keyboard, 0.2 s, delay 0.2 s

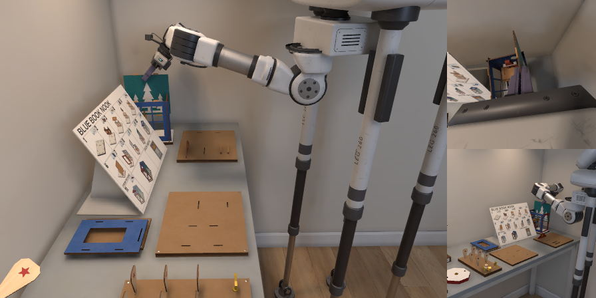R -316 350 1351, -66 75 -7, -11 0 99, 2. Base. Camera 588, 0 45 89, 100 0 0

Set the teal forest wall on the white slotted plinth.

> f18 x2
